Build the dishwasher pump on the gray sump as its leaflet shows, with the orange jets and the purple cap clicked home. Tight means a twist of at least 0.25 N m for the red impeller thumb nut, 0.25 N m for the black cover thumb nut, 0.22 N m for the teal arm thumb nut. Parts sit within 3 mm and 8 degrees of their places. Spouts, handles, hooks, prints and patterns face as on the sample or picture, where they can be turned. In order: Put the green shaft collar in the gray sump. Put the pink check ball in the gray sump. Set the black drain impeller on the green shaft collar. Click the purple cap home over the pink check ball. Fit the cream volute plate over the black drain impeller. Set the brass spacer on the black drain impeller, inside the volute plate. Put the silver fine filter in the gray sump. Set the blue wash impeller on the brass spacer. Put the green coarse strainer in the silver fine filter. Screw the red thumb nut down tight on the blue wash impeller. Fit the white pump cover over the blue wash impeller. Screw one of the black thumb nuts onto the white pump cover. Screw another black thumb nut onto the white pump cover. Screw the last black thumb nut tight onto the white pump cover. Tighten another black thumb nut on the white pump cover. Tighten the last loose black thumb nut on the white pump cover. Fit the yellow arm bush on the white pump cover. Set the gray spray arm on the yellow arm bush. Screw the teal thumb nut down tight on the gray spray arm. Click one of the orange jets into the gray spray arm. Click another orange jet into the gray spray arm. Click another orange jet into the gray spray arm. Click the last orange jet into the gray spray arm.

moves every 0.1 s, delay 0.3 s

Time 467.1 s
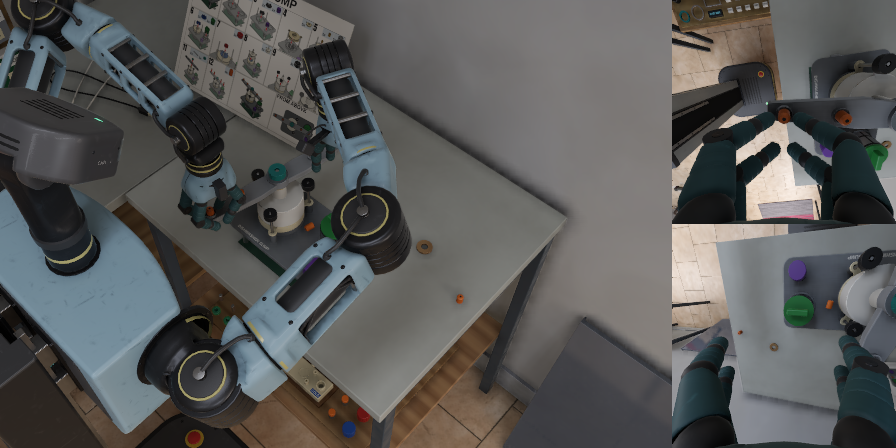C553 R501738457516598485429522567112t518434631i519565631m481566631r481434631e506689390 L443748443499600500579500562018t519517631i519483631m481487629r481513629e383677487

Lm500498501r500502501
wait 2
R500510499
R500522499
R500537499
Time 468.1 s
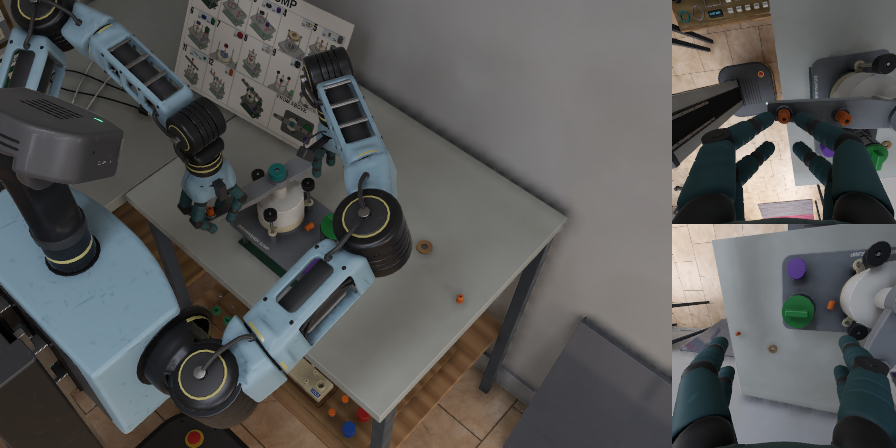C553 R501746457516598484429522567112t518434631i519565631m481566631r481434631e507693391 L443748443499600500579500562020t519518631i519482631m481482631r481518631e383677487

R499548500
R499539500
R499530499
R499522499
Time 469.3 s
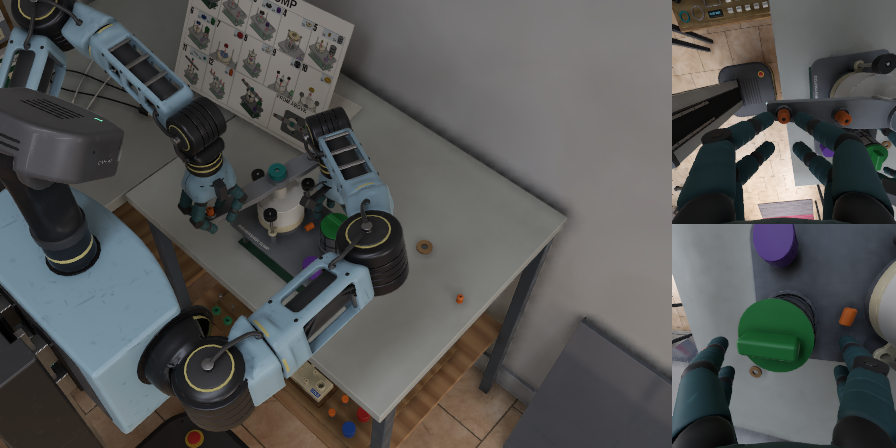C553 R500775458516598485429522567112t518434631i519565631m481566631r481434631e507705393 L443748443499600500579500562020t519518631i519482631m481482631r481518631e383677487

R498504497
R497504496
R496503495
R495502494
R495501493
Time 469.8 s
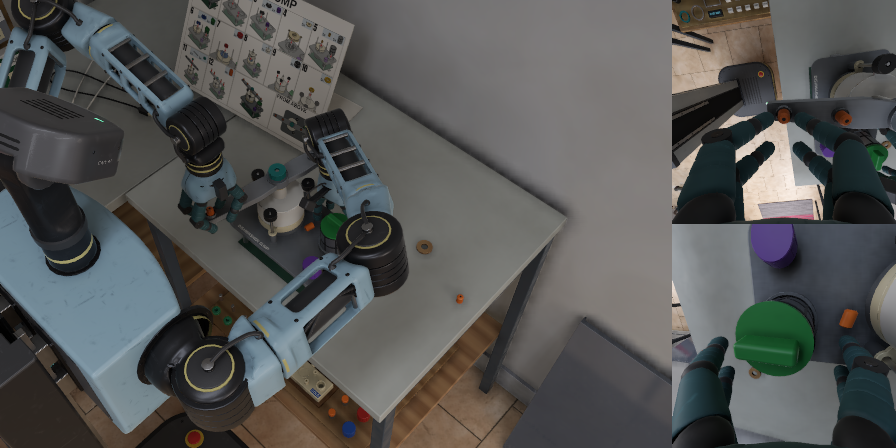C553 R500776458516598485429522567112t518434631i519565631m481566631r481434631e507706392 L443748443499600500579500562020t519518631i519482631m481482631r481518631e383677487

R495500493
R495499493
R494499493
R495499494
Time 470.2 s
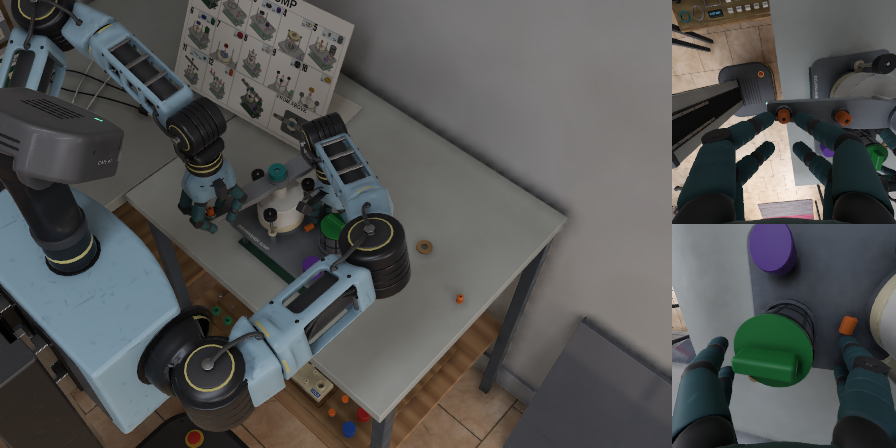C553 R499777456516598485429522567112t518434631i519565631m481566631r481434631e508706392 L443748443499600500579500562020t519518631i519482631m481482631r481518631e383677487

hold
hold
hold
hold
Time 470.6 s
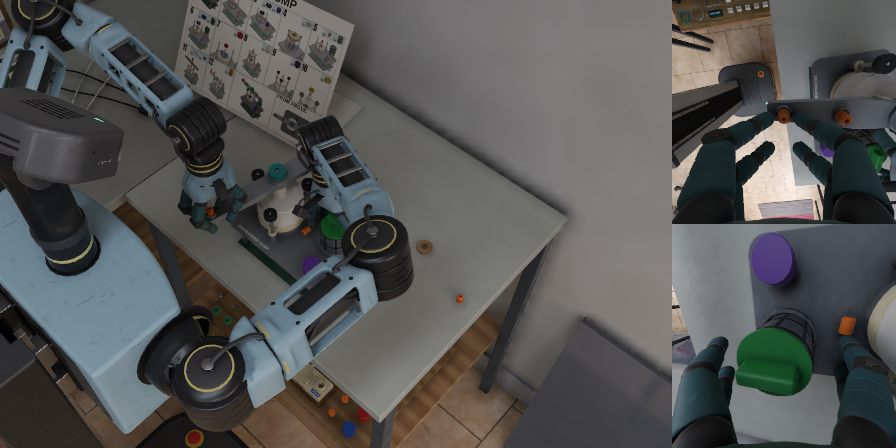C553 R497777455516598485429522567112t518434631i519565631m481566631r481434631e509705391 L443748443499600500579500562020t519518631i519482631m481482631r481518631e383677487

hold
R498500497
R496500495
R495500493
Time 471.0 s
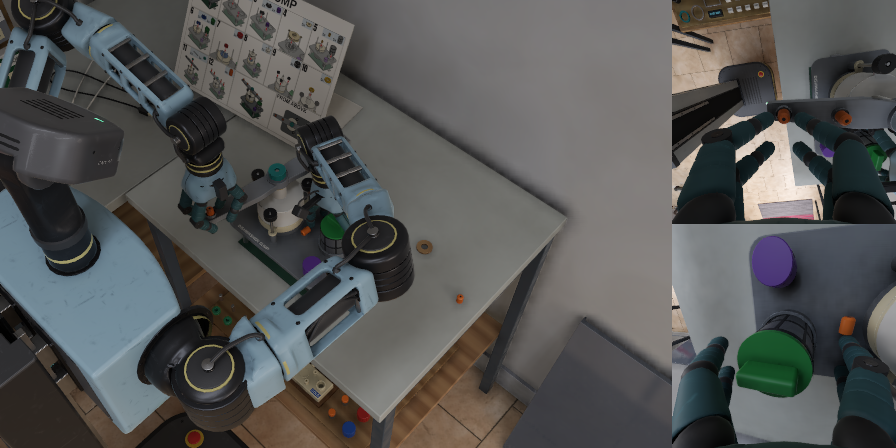C553 R497777454516598485429522567112t518434631i519565631m481566631r481434631e509705391 L443748443499600500579500562020t519518631i519482631m481482631r481518631e383677487

R495499492
R495499492
R494499492
hold
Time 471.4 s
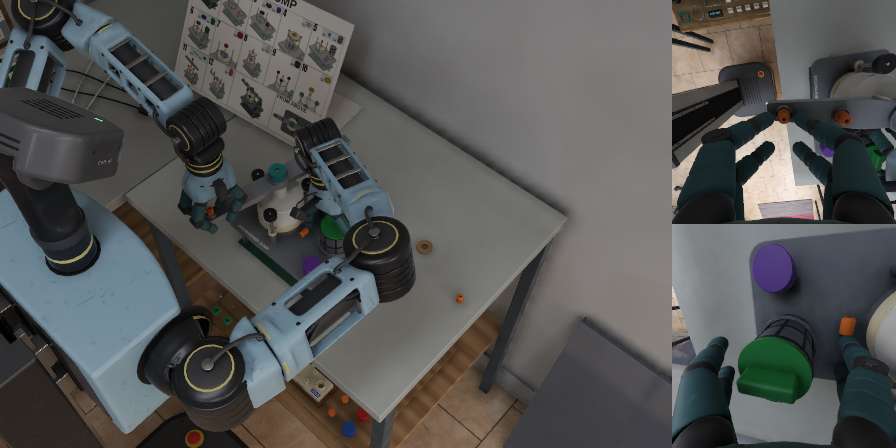C553 R496777453516598485429522567112t518434631i519565631m481566631r481434631e509705390 L443748443499600500579500562020t519518631i519482631m481482631r481518631e383677487

hold
hold
hold
hold
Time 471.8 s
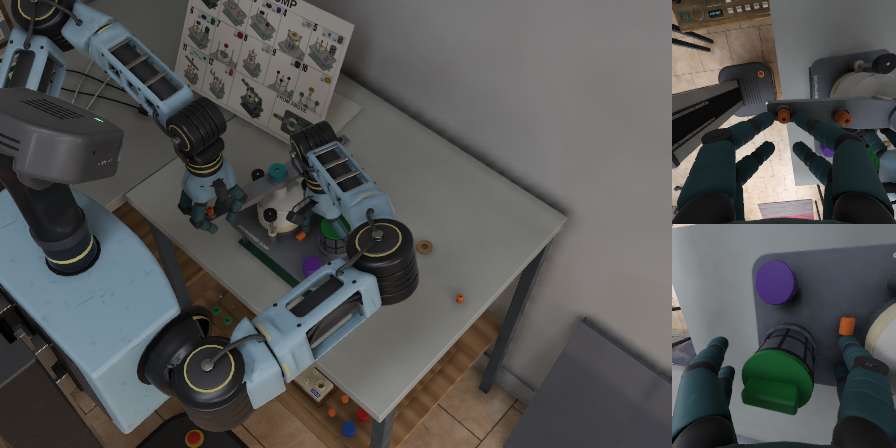C553 R495777451516598485429522567112t518434631i519565631m481566631r481434631e510705389 L443748443499600500579500562020t519518631i519482631m481482631r481518631e383677487

R498500497
R497500495
R495500493
R495499492
R494499492
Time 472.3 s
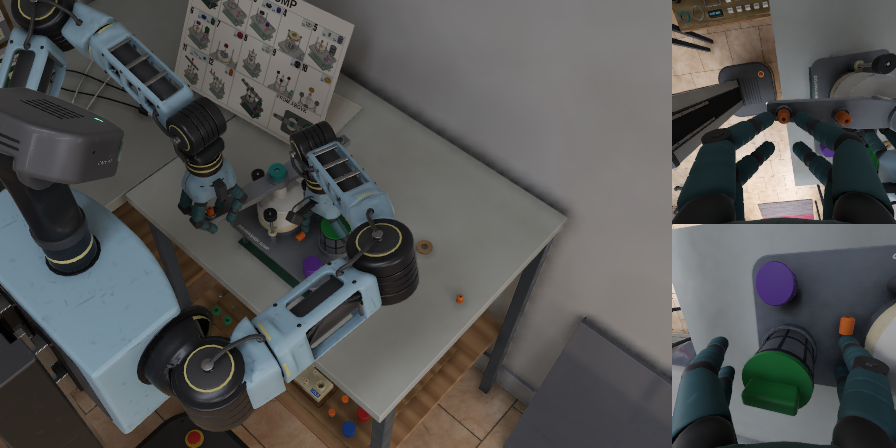C553 R494777451516598485429522567112t518434631i519565631m481566631r481434631e510705389 L443748443499600500579500562020t519518631i519482631m481482631r481518631e383677487

R494499492
R494500492
R495500492
R495500493
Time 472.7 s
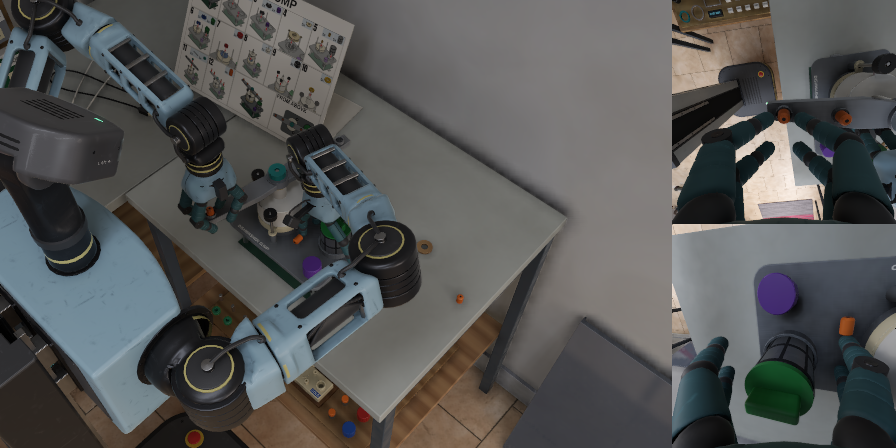C553 R493777449516598485429522567112t518434631i519565631m481566631r481434631e511705387 L443748443499600500579500562020t519518631i519482631m481482631r481518631e383677487

R495499493
hold
hold
R499500498
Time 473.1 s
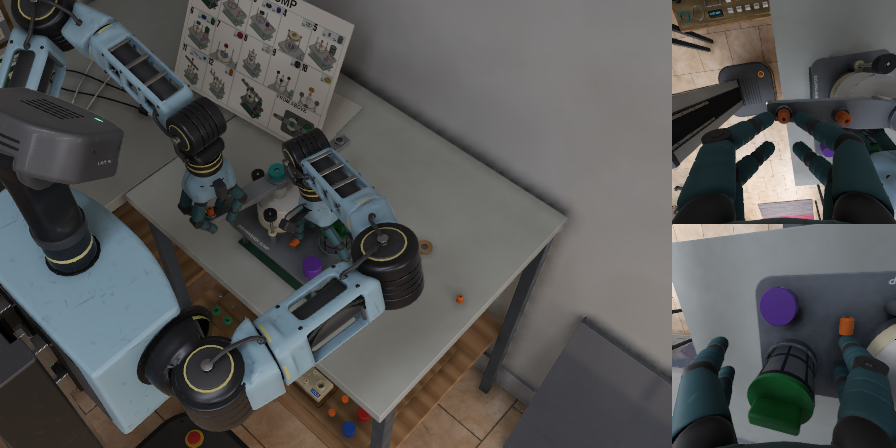C553 R491777447516598485429522567112t518434631i519565631m481566631r481434631e512704386 L443748443499600500579500562020t519518631i519482631m481482631r481518631e383677487

hold
hold
hold
R498499497
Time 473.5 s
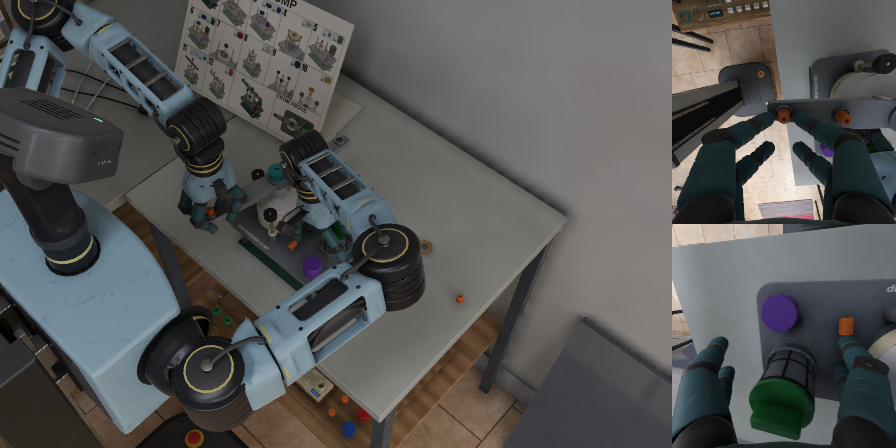C553 R491777446516598485429522567112t518434631i519565631m481566631r481434631e512704386 L443748443499600500579500562020t519518631i519482631m481482631r481518631e383677487

R496499495
R495499493
R495500492
R495500492
R495500492
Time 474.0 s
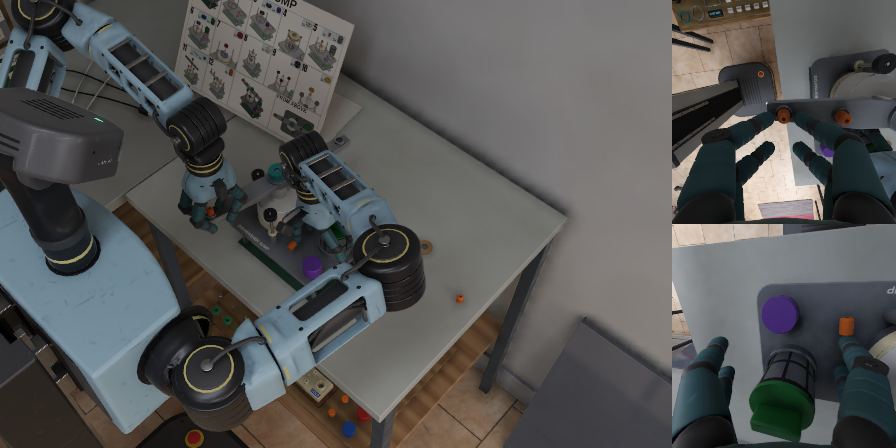C553 R490777445516598485429522567112t518434631i519565631m481566631r481434631e512704386 L443748443499600500579500562020t519518631i519482631m481482631r481518631e383677487

R495499492
R495499492
R495499493
R495500493
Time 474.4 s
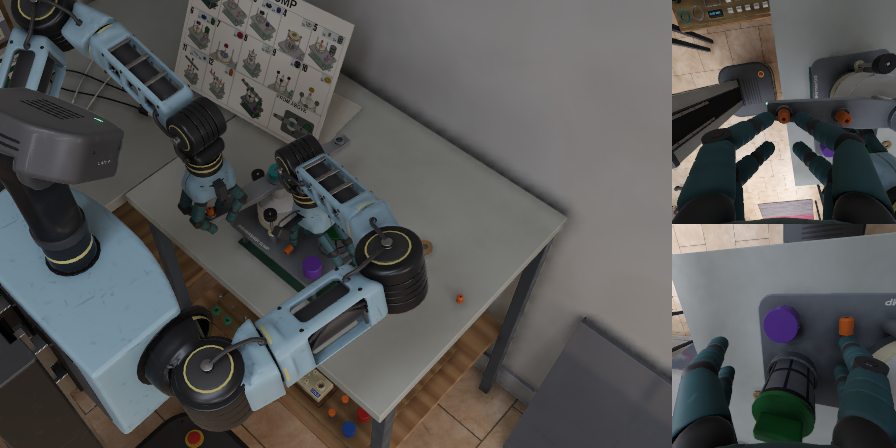C553 R489777443516598485429521567112t518434631i519565631m481566631r481434631e513704385 L443748443499600500579500562020t519518631i519482631m481482631r481518631e383677487

hold
hold
R499499498
hold
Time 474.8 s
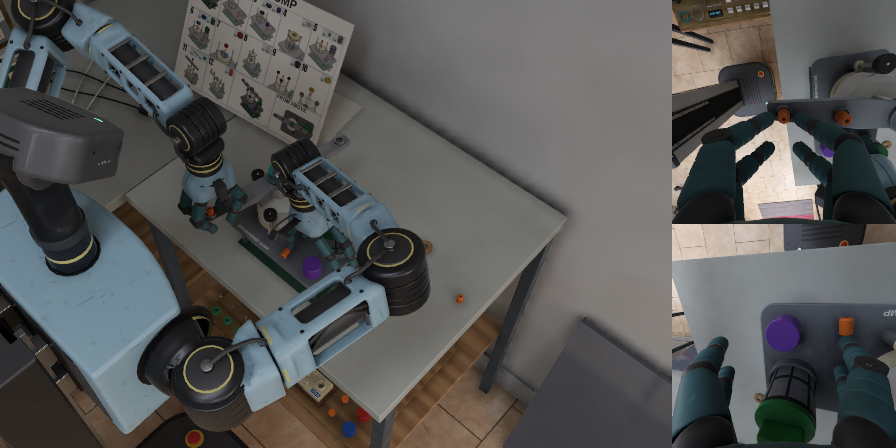C553 R487777441516598485429521567112t518434631i519565631m481566631r481434631e514704384 L443748443499600500579500562020t519518631i519482631m481482631r481518631e383677487

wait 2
R500499500 Lt500495500i500504500m500505500r500496500
R501498501 L500500500500500499500
R501495501 Lt500495500i500504500r500496500
R501490501 Lt500498500r500498500
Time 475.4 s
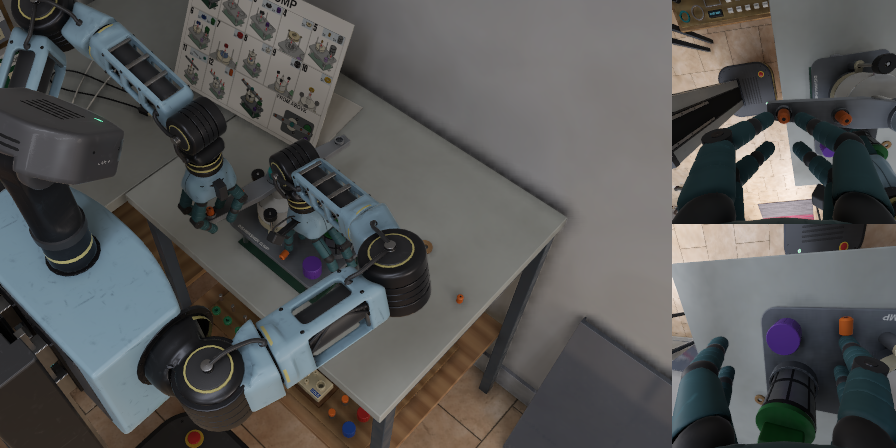C553 R487777441516598485429522567112t518434631i519565631m481566631r481434631e514704384 L443748443499600500579500562020t519518631i519482631m481482631r481518631e383677487

R500482499 L499500499t500497498i500505498m500505498r500495498
R499475498t500506500i500495500m500494500r500506500 Lt500494497i500510496m500509496r500491496
R498467494501500500500t500512500i500489500m500488500r500512500 Li500511496m500510496r500490496
R495461489502498502500t500511500i500489500m500488500
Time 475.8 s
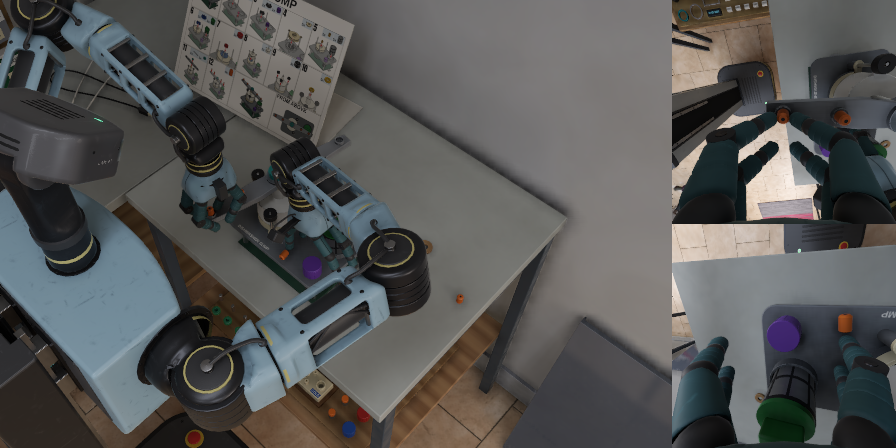C553 R487775441516598485429521567112t518434631i519565631m481566631r481434631e514703384 L443748443500600500579500562011t519513631i519485631m481487631r481514631e383678487

R489461484503490504500t500511499i500490499m500489499r500510499 Lt500494499
R483465479504481506500t500511500i500490500m500489500r500510500 Lt500494498
R480474478504472507500t500511500i500489500m500488500r500511500 L498499500500502500500m500505499r500496499
R479482479504466507500t500512500i500489500m500488500r500512500 L496499503500504500500t500493497i500511496m500505498r500495498
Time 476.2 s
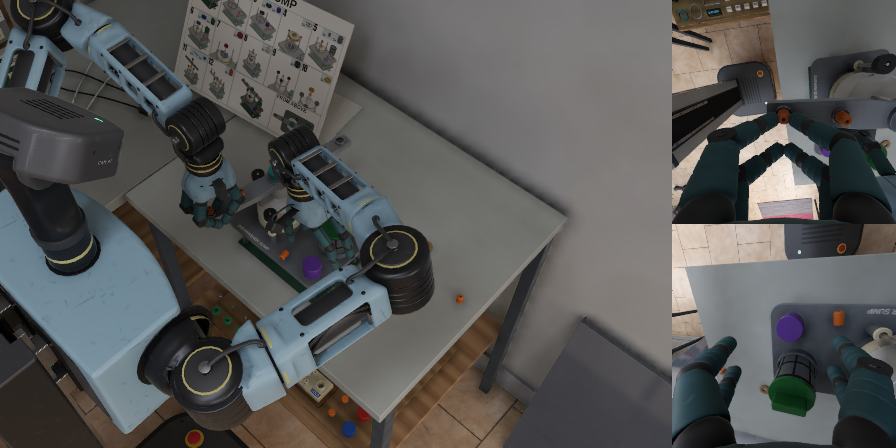C553 R487765440515598487428520567093t518446631i519555632m481555631r481445632e516698380 L443748443500600500579500562008t519512630i519487630m481494628r481507628e383678487

R480490482502463507500t500511500i500489500m500488500r500511500e508497483 L493499506500507500500
R482495484501462506500t500511500i500489500m500488500r500511500 L491500509500510500500m500505498r500494498
R483498487500462506500t500512500i500489500m500488500r500511500 L488500513500513500500i500512495
R484500488499461505500t500512500i500488500m500488500r500512500 L487500516500516500500
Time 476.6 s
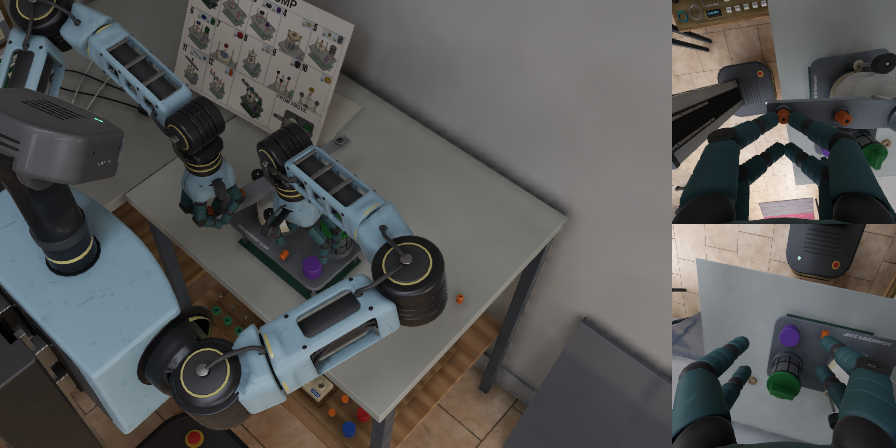C553 R481757434511599494413512548071t518458631i519545632m481543631r481456631e518696374 L443748443500600500580500561008t519511630i519487630m481494628r481507628e382678488

R485501489498461505500t500512500i500488500m500488500r500512500 L486499519500519500500
R486502490498461504500t500506500i500487500m500490500r500512500 L486499521500521500500
R487502492497462503500t500505500i500494500m500495500r500506500 L487500522501522500500e475508504
R489502495497462502500i500494500m500496500r500505500 L488500524501522500500
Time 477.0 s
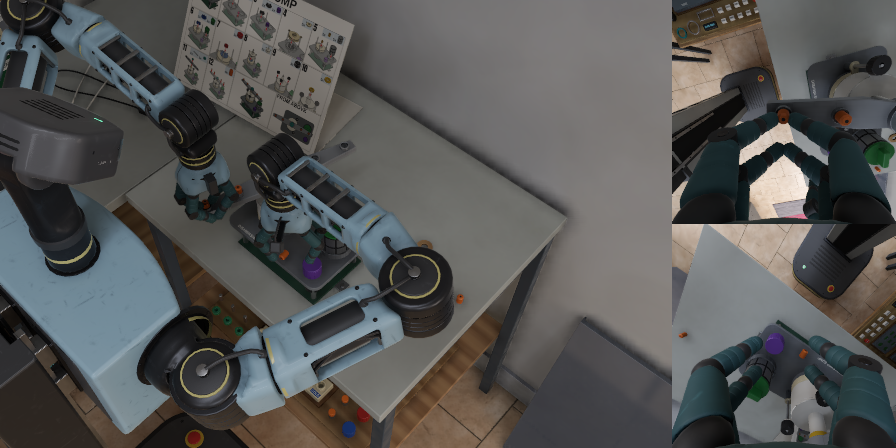C553 R476756430506600499401506508044t518472631i519532632m481530631r481468632e520696371 L440748447500600500587500550008t519511630i519487630m481494629r481506629e377680489

R491503497496461501500t500505498i500495498m500495498r500505498 L489500524501522501500
R492503499496461500500t500501500i500497500m500498500r500502500 L491499525500522501500
R493504501495461498500i500499500r500501500 L493499526500522501500
R494504502495462496500 L495499526500522500500
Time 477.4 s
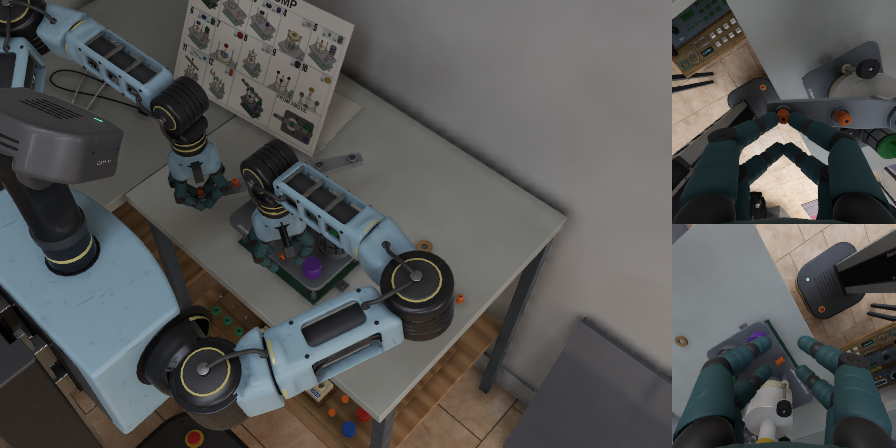C553 R471757428503600498408502462024t518481631i519521632m481520631r481479631e520698372 L435748455501600500597500526008t519511630i519487630m481494629r481506629e367684491

R494505503495462494500 L496500526501522500500
R494506504495463492500 L497500526501522499500
R494507504494463490500 L499500526501522500500
R493507504495463489500e484494524 L501499526501522500500
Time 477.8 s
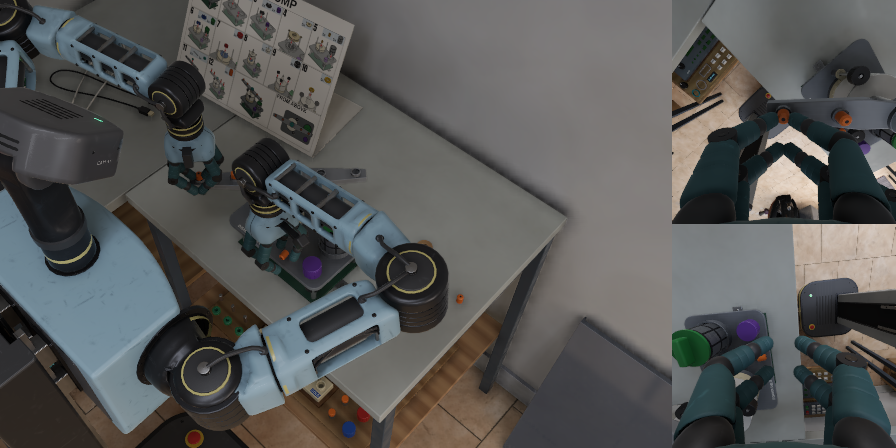C553 R469758428507600494432500427021t518481631i519519631m481519631r481481631e518698376 L433748464500600499600500502007t519511630i519487630m481494629r481506629e362687492

R493508503496464487500e483492523 L503499526501522500500
R493509503497464486500 L505499526500522500500
R493510502498464486500 L506499525500523500500
R494510503500464486500 L508499524500522500500
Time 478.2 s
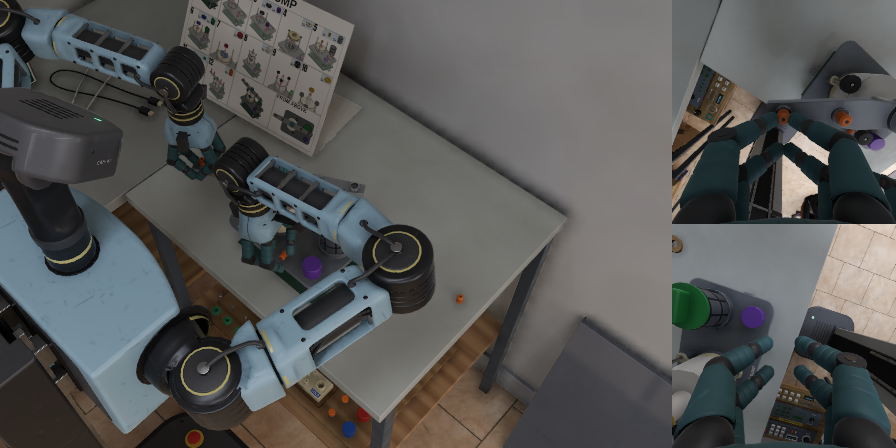C553 R468760430520598493467500406022t518481631i519519631m481519631r481481631e513697384 L433748472500600500597500478007t519511630i519487630m481494629r481506629e359689492

R495512503501464486500 L509499523501522500500
R496514504503464486500 L510500521501520499500e508499501
R496515504504464486500 L510500518501518499500
R498517506506464486500 L509500514501515500500
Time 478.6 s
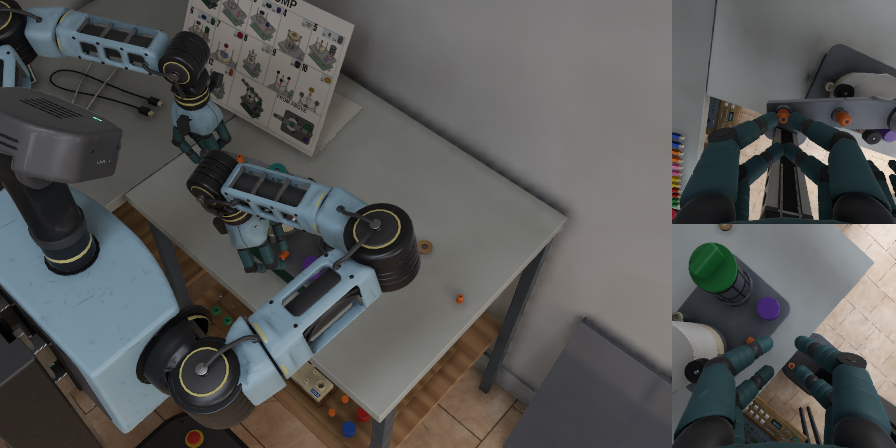C553 R466763431536593503506500400022t518481631i519519631m481519631r481481631e508695390 L435748481500600499589500454007t519511630i519487630m481494629r481506629e360691492

R499519507508465486500 L507499511501512500500
R500521508509465486500 L506499508500509500500
R501521508510466487500
R502521508511468488500 Lt500495498i500509497m500505498r500496498
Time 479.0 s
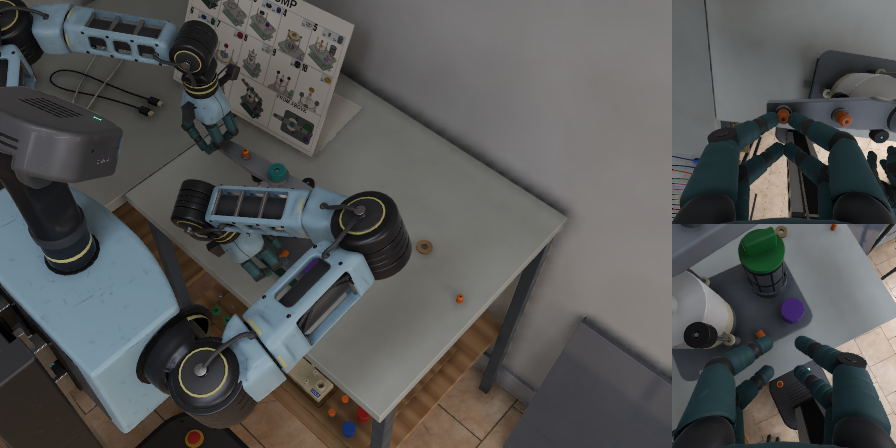C553 R465768434545586523544500410022t518481631i519519631m481519631r481481631e505693393 L438748487500600500579500438007t519511630i519487630m481494629r481506629e362690493

R502517506510473491500 Lt500498499i500503499m500502499r500499499
R501513504508479494500 Lt500501500i500499500m500499500r500501500
R501508501505487497500 Lt500503500i500497500m500497500r500503500
R500504500 Lt500504500i500496500m500495500r500504500
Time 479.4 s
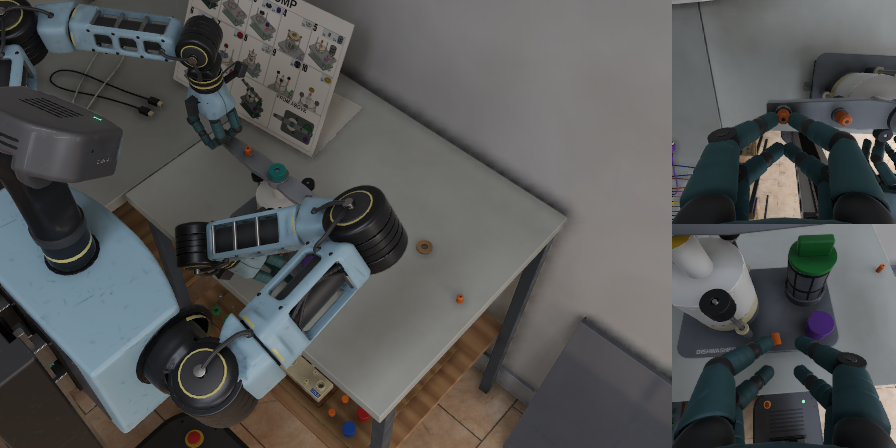C553 R466774437545577545571500429022t518481631i519519631m481519631r481481631e504693394 L439748489500600499575500433008t519511630i519487630m481494629r481506629e363690493

L500495499
L500491499m500495501r500505501
L500485499t500502500m500494501r500506501
L500482498t500502501i500499500m500494502r500506502
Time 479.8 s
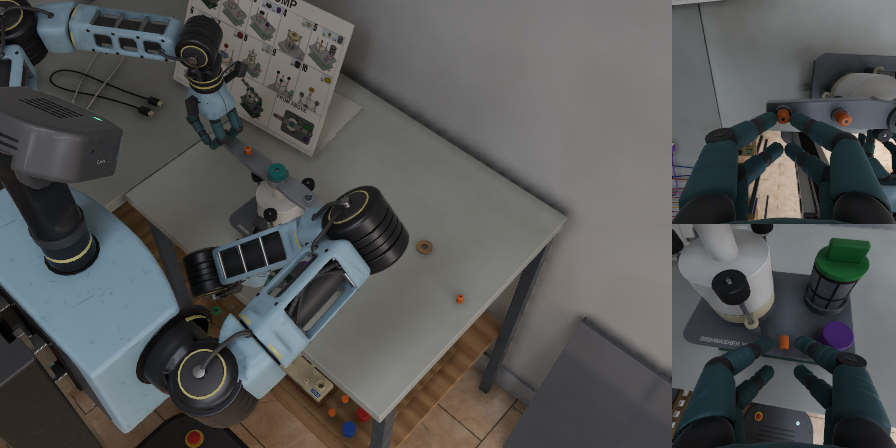C553 R466778439539571558583500444022t518481631i519519631m481519631r481481631e504693394 L439748489500600500575500433015t519515630i519484631m481490629r481510629e363690493

L500480498
L500481498m500497501r500503501
L500486498t500501500
hold
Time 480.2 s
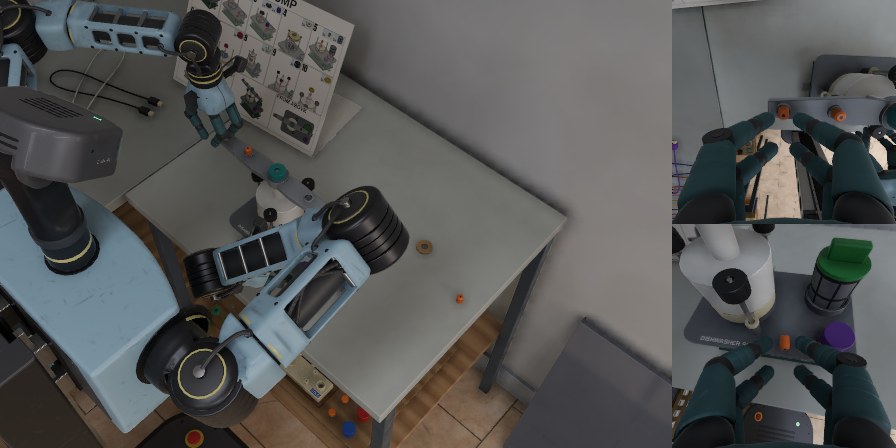C553 R466778439539571558583500444022t518481631i519519631m481519631r481481631e504693394 L439744489500600500575500433019t519517631i519482631m481484630r481516630e363689492

hold
L500498499m500499500r500501500
hold
hold
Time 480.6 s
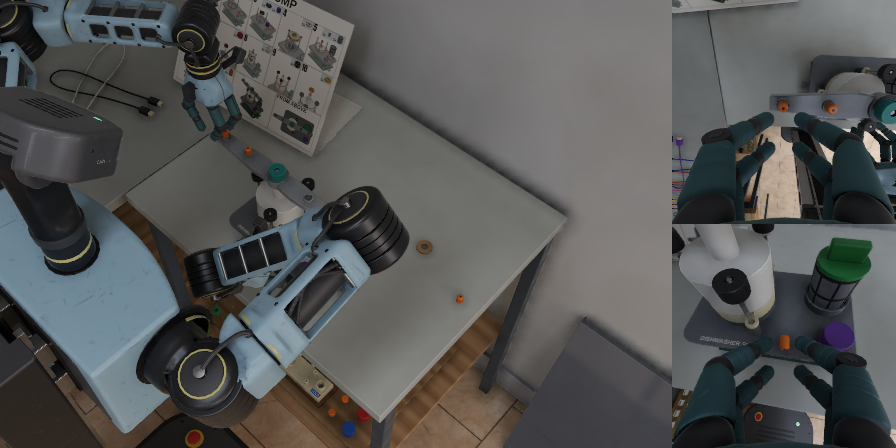C553 R466778439539571558583500444022t518481631i519519631m481519631r481481631e504693394 L439740489500600500575500433020t519518631i519482631m481482631r481518631e363688492

R501504500r500501500
R502508501500501500500
R503511502
R503512502500502500500
R503512502
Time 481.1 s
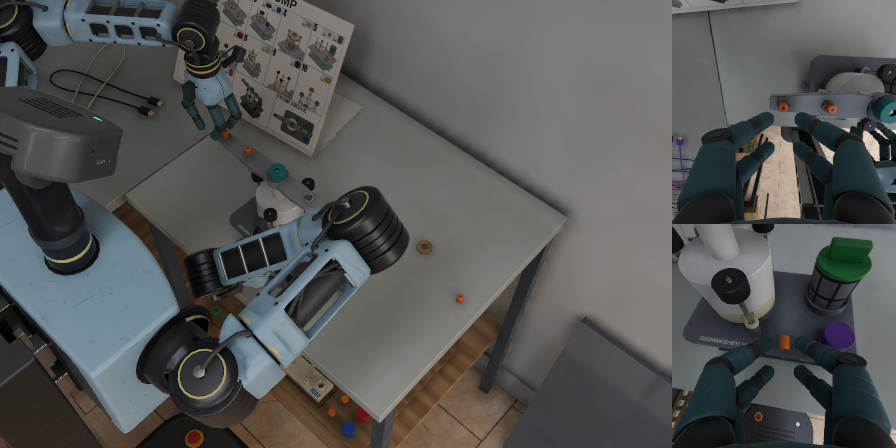C553 R466779439539571558583500444022t518481631i519519631m481519631r481481631e504694394 L439740489500600500575500433020t519519631i519482631m481482631r481518631e363688492

R502511500e496507504
R501509500e495505504
R500506499
R500504499
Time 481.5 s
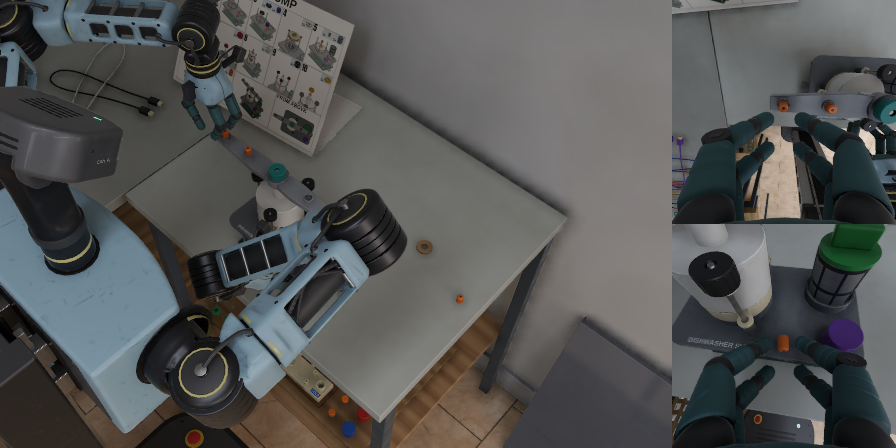C553 R467783440540571557582500442022t518481631i519519631m481519631r481482631e503697395 L439740489500600500575500433020t519519631i519482631m481482631r481518631e363688492

hold
hold
R500501498500500500500t500506500i500494500m500495500r500505500
hold
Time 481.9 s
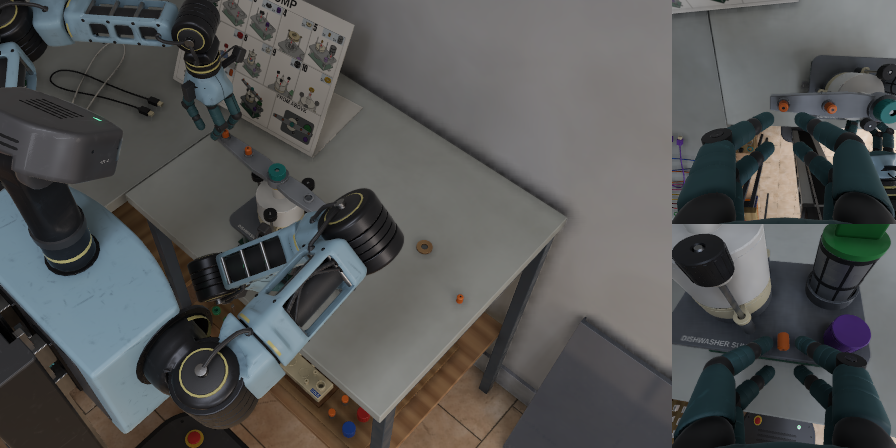C553 R467784441541571558582500442021t519481631i519519631m481519631r481482631e503697396 L439740489500600500575500433020t519519631i519482631m481482631r481518631e363688492

Rt500506500m500495500r500505500
Rt500506500i500494500m500495500r500505500
Rt500506500i500494500m500495500r500505500
Rt500506500i500493500m500495500r500505500
Rt500500499i500498499m500495500r500505500
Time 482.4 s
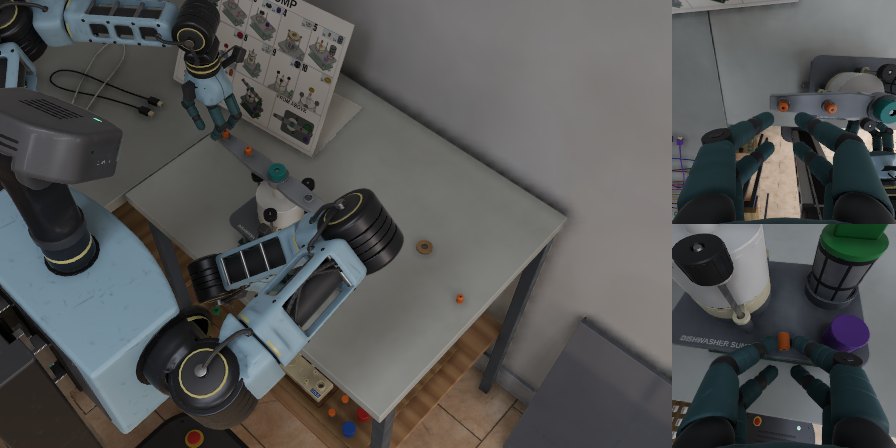C553 R467784440541571558582500442012t519487631i519516632m481514631r481486631e503697396 L439740489500600500575500433020t519519631i519482631m481482631r481518631e363688492

Rm500495500r500505500
Rt500504499i500494498m500499500r500501500 L500500499
Rt500508498i500489496m500494497r500506497
Rt500511496i500483494m500489494r500511494
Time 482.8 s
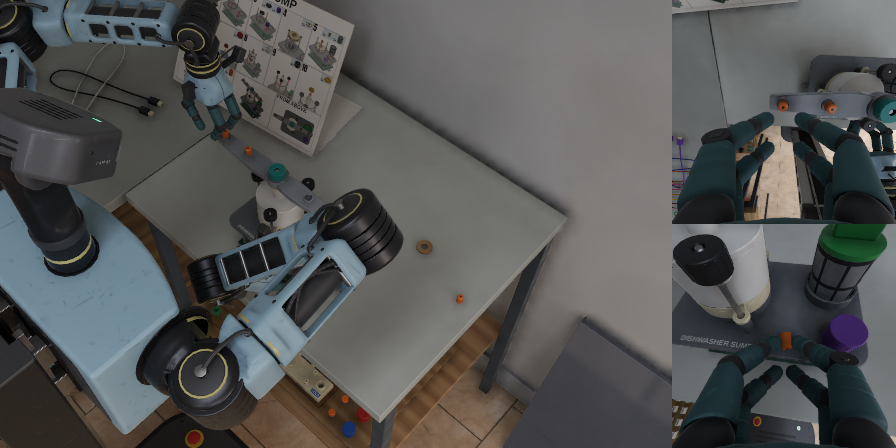C553 R467784440541570558582500442009t519490632i519515632m481508631r481492631e502697396 L439740489500600500575500433020t519519631i519482631m481482631r481518631e363688492

Rt500512495i500480492m500487493r500513493
hold
hold
hold
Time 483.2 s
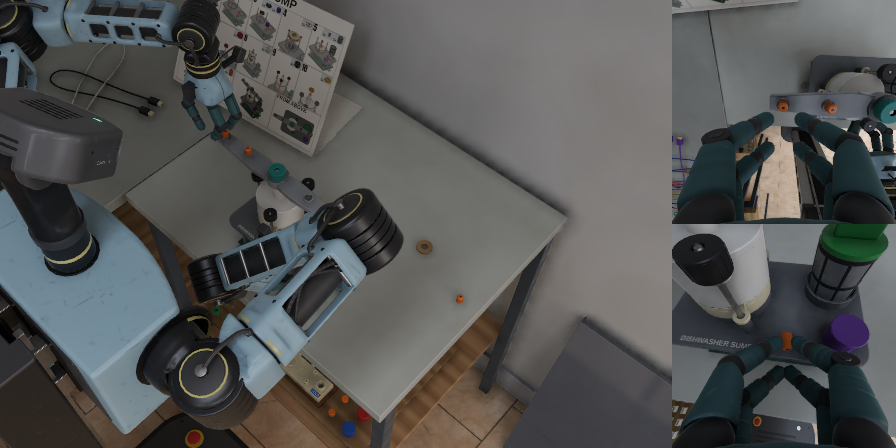C553 R467784440541571558582500442006t519492631i519514632m481506630r481495630e503697396 L439740489500600500575500433020t519519631i519482631m481482631r481518631e363688492

hold
hold
R500500499
R500499499
R500497499
hold
R500497499t500508497i500486495m500493497r500507497
Rt500506498i500490497m500496498r500504498
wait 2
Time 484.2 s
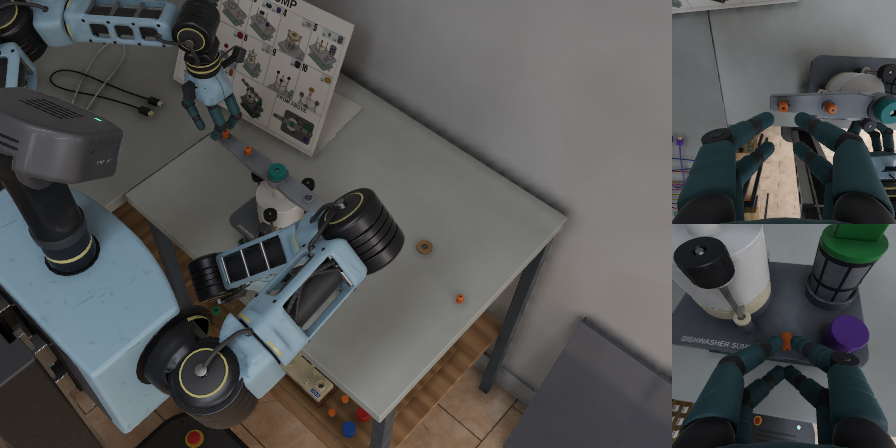C553 R467783441541571558582500442006t519492631i519514632m481506630r481495630e503697396 L439740489500600499575500433020t519519631i519482631m481482631r481518631e363688492

R500499499i500489496
R500498499
R500497498
R500496498
R500496498
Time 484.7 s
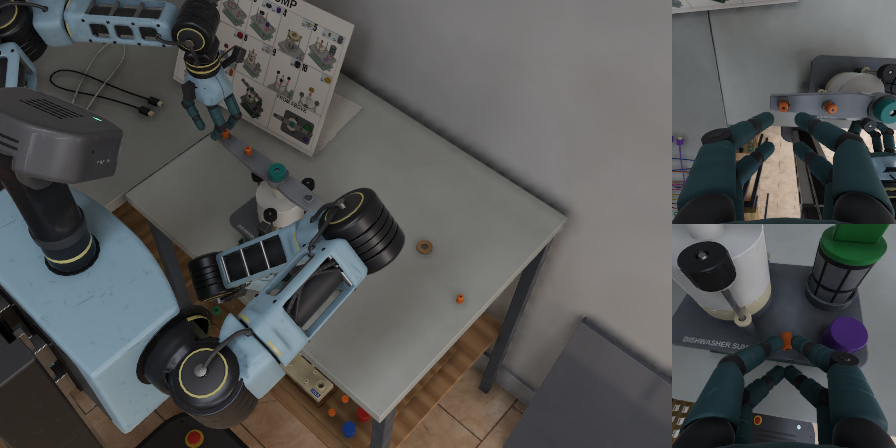C553 R467783441541571558582500442007t519492632i519515632m481507630r481494630e503696395 L439740489500600500575500433020t519519631i519482631m481482631r481518631e363688492

R500496499
hold
hold
hold
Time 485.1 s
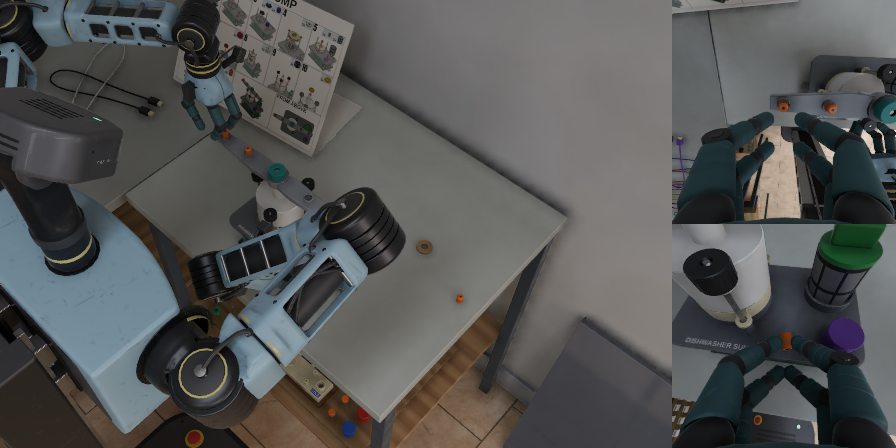C553 R467782440541571558582500442007t519492632i519515632m481507630r481494630e503696395 L439740489500600500575500433020t519519631i519482631m481482631r481518631e363688492

hold
R498490496499502501500
R496479494496504503500
R495467493493507505500
R494460493490509508500
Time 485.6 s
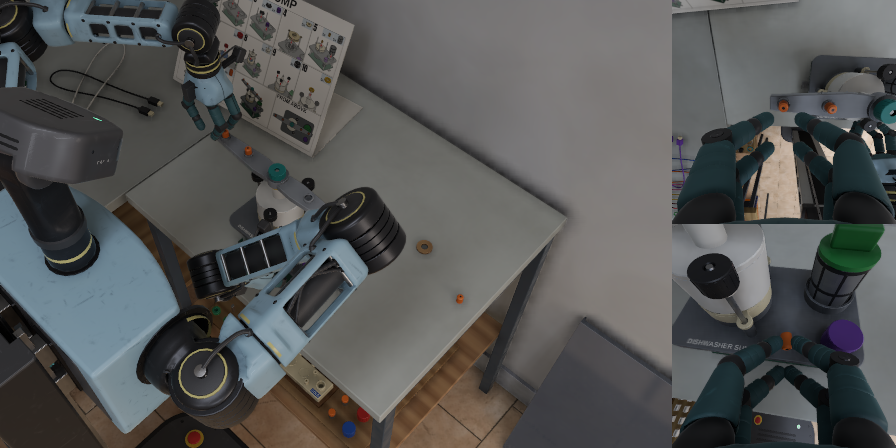C553 R467781440541571557582500442007t519492632i519515632m481507630r481494630e503695395 L439740489500600500575500433020t519519631i519482631m481482631r481518631e363688492

R496458494488509509500i500488495m500494497r500506497
R496459495487508511500t500508497i500486495m500493497r500507497
R497462497487507512500t500509496i500485494m500491496r500509496
R497465498487507512500t500510495i500484493m500490495r500510495
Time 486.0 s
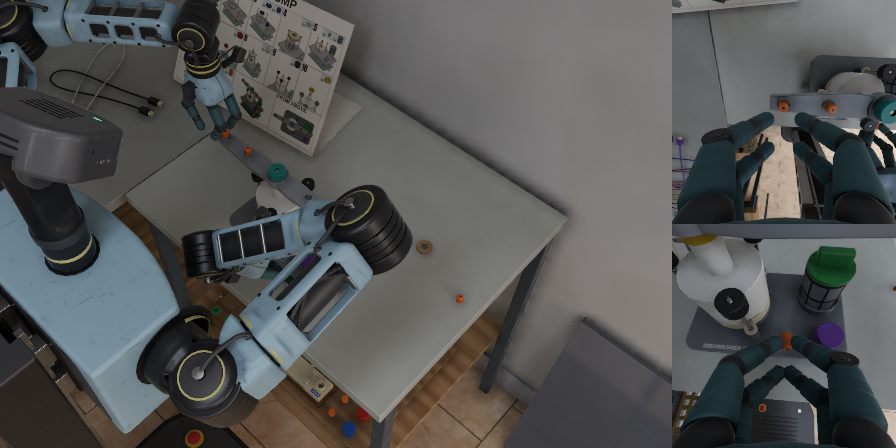C553 R466770438540579547576500435007t519492632i519514632m481506630r481494630e506689390 L439740489500600500575500433020t519519631i519482631m481482631r481518631e363688492

R499469499487507512500t500511495i500482493m500489495r500511495
R499471500487506513500t500511495i500481492m500488494r500512494
R501472501487506513500
R502473502488506514500
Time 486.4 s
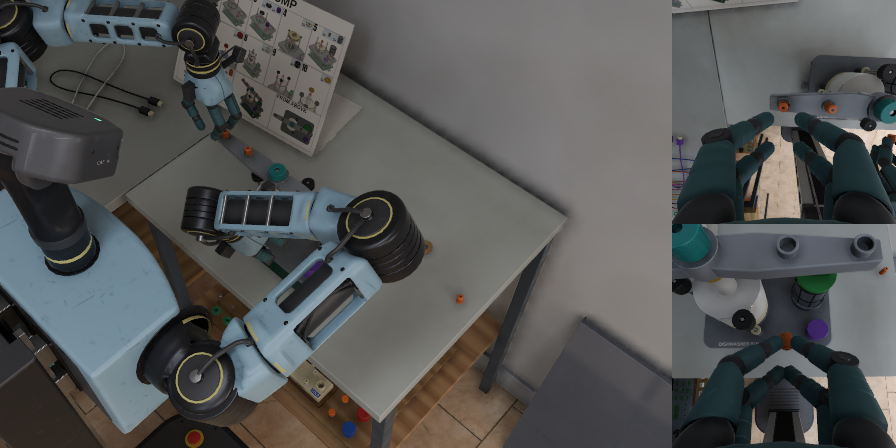C553 R465759438532589532571500430006t519492631i519514632m481506630r481494630e509684384 L439740489500600500575500433020t519519631i519482631m481482631r481518631e363688492

R503475503488506514500t500510495i500483493m500490495r500510495
R504477504488505514500t500509496i500485494m500491496r500509496
R505479505488505514500t500506497i500489496m500495498r500504498
R505481505489505514500i500490496m500496498
